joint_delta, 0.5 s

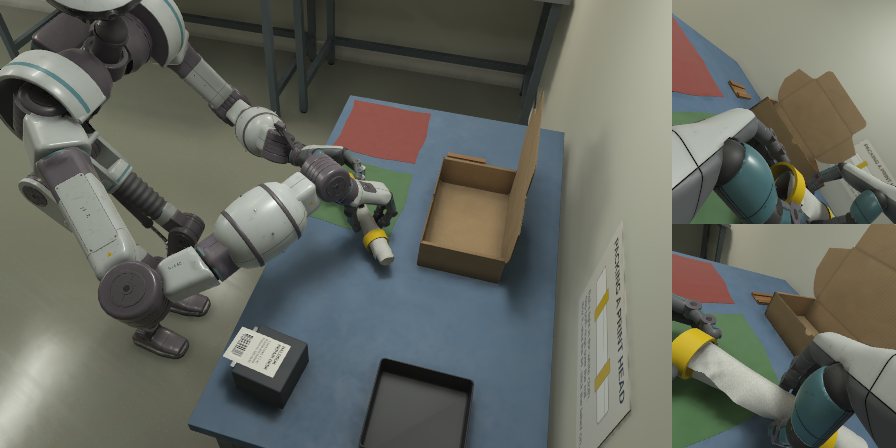R joints 95 41 -61 102 64 -66 18, 791 -71 910, -1 6 -100, 79 61 3, 31, tips 20 28 154, 29 80 155, 6 80 155. L joints 39 32 -34 126 -28 -38 145, 697 43 922, 62 -79 0, -79 -62 1, 50, tips 21 -19 153, 30 -90 154, 6 -90 154. Torso joints 385. Base. Camera 997 -1006 1939, -20 65 -74, 96 29 0

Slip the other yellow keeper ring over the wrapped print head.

R500500500501500499500485t502525494i500484495m500491496 L508491493492498497497485t501487499i500508499m500505499 B500500500
